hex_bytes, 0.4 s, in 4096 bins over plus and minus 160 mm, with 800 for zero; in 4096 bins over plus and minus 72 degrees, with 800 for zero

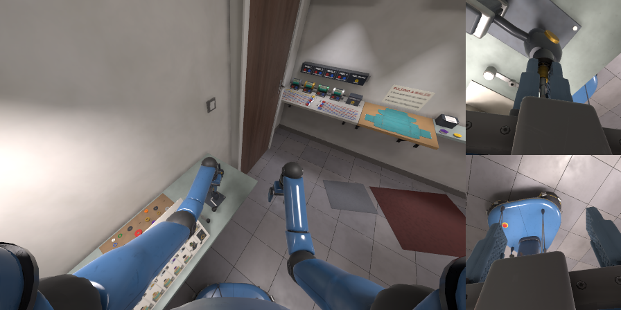R 234 728 394, 0 100 0, 100 0 -2, 94. L -114 823 513, 0 100 2, 98 0 -18, 14. Base. Camera 962, 0 72 69, 100 0 0

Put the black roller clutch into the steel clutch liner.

8008008008008008000008368026F57FF7FC800B19800800800
